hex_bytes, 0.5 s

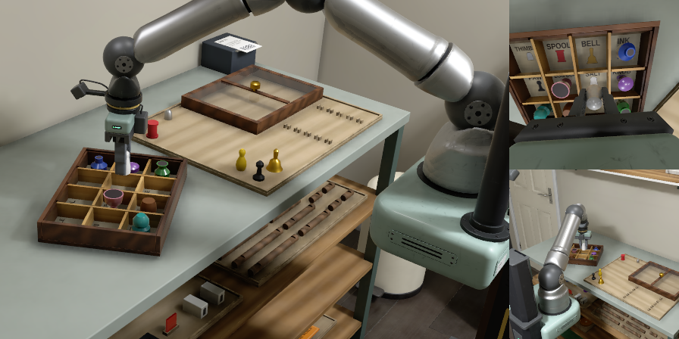R -198 755 1388, -1 100 0, 7 0 100, 28. Camera 834, 4 47 88, 100 -8 0

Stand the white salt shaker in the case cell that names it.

8047F8A1D800800800FF0
